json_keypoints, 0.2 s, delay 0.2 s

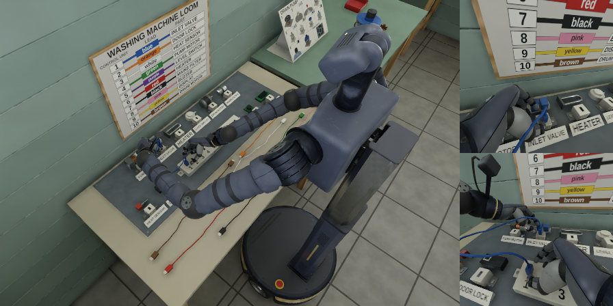R 512 237 63, -2 66 -75, 100 4 1, 16, tips 15 25 124, 15 69 125, 6 44 71, -10 40 63, -21 39 57. L 662 292 69, 9 -62 -78, -99 -11 -3, 16, tips 15 -25 124, 15 -69 126, 7 -43 74, -10 -40 66, -21 -39 59. Base. Camera -136 693 1194, 39 -43 -81, -72 -69 3
{"right": {"points": [514.2, 157.5, 152.8, 494.0, 235.8, 62.3, 529.9, 237.3, 62.8], "thumb": [15.5, 25.5, 124.3], "index": [15.5, 68.6, 125.4], "middle": [6.5, 44.2, 70.9], "ring": [-9.7, 40.5, 63.2], "little": [-21.2, 39.3, 57.1]}, "left": {"points": [651.4, 366.6, 162.4, 644.1, 290.1, 68.5, 679.8, 294.0, 69.4], "thumb": [15.0, -25.2, 124.4], "index": [14.9, -68.9, 125.6], "middle": [6.5, -43.4, 73.8], "ring": [-9.7, -40.3, 65.7], "little": [-21.3, -38.9, 59.2]}, "base": [0.0, 0.0, 0.000]}

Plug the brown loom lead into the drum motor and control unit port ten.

{"right": {"points": [512.7, 116.4, 201.7, 494.4, 193.9, 110.3, 529.8, 195.3, 111.3], "thumb": [15.2, 25.6, 124.3], "index": [15.5, 67.6, 125.7], "middle": [6.4, 44.3, 73.5], "ring": [-9.7, 40.6, 65.1], "little": [-21.3, 39.4, 59.1]}, "left": {"points": [643.8, 408.3, 242.7, 636.7, 339.7, 142.9, 672.4, 343.9, 143.9], "thumb": [15.2, -25.3, 124.4], "index": [14.9, -68.4, 125.6], "middle": [6.5, -43.5, 74.1], "ring": [-9.8, -40.4, 65.9], "little": [-20.8, -38.7, 59.0]}, "base": [0.2, 0.0, 0.000]}
